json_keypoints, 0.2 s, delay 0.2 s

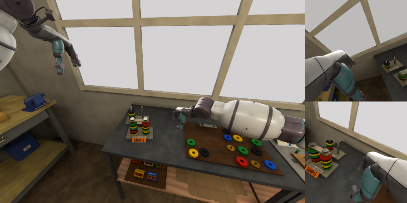R 739 -89 149, -6 28 -96, 97 23 1, 34, tips 23 21 139, 24 96 140, 9 54 93. L 669 461 531, 0 0 -100, -99 -17 0, 119, tips 22 14 152, 30 -130 154, 6 -130 154. Base. Camera 171 9 662, 85 9 -52, 10 -99 0
{"right": {"points": [746.0, -122.9, 264.2, 713.1, -95.3, 148.9, 765.6, -82.8, 149.6], "thumb": [23.4, 20.6, 138.8], "index": [23.7, 95.8, 140.4], "middle": [8.6, 54.3, 93.1]}, "left": {"points": [668.3, 460.9, 650.6, 600.2, 448.9, 530.4, 737.2, 472.6, 530.8], "thumb": [21.5, 13.7, 151.9], "index": [29.9, -129.6, 153.6], "middle": [5.8, -130.1, 154.5]}, "base": [0.0, 0.0, 0.000]}

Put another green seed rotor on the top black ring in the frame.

{"right": {"points": [710.7, -203.9, 210.5, 674.1, -179.7, 95.6, 725.1, -162.4, 95.7], "thumb": [23.4, 21.0, 138.5], "index": [22.9, 95.7, 141.1], "middle": [8.6, 54.3, 93.4]}, "left": {"points": [668.5, 461.0, 650.2, 600.3, 449.1, 530.0, 737.2, 472.9, 530.3]}, "base": [-0.2, 0.0, 0.000]}
